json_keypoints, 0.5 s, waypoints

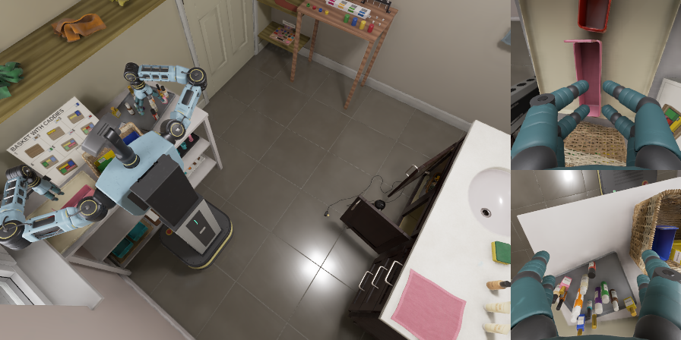R 371 -325 1033, -6 1 -100, 20 98 0, 112, tips 19 -66 131, 19 66 131, -19 66 131, -19 -66 131. L 447 315 928, -11 -2 -99, 99 0 -11, 16, tips 19 16 131, 19 -17 131, -19 -16 131, -19 16 131. Base. Camera -699 122 2210, 28 -34 -90, -81 -59 -3
{"right": {"points": [378.5, -327.1, 1152.6, 358.1, -389.9, 1032.7, 384.3, -260.8, 1033.0], "thumb": [18.6, -65.9, 131.1], "index": [18.6, 65.7, 131.2], "middle": [-18.6, 65.7, 131.2], "ring": [-18.6, -65.8, 131.2]}, "left": {"points": [459.6, 316.6, 1047.6, 464.5, 314.6, 926.3, 428.5, 314.6, 930.3], "thumb": [18.7, 15.9, 130.5], "index": [18.6, -16.6, 131.3], "middle": [-18.6, -16.1, 130.8], "ring": [-18.6, 16.0, 130.8]}, "base": [0.0, 0.0, 0.000]}

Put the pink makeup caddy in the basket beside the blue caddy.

{"right": {"points": [378.7, -327.3, 1152.6, 358.3, -390.2, 1032.7, 384.5, -261.1, 1032.9], "thumb": [18.6, -65.8, 131.2], "ring": [-18.6, -65.7, 131.2]}, "left": {"points": [457.3, 332.7, 983.7, 463.3, 332.0, 862.5, 427.1, 331.1, 866.2], "thumb": [18.8, 15.6, 130.5], "index": [18.6, -16.8, 131.1], "middle": [-18.6, -16.3, 130.4], "ring": [-18.6, 16.5, 130.5]}}
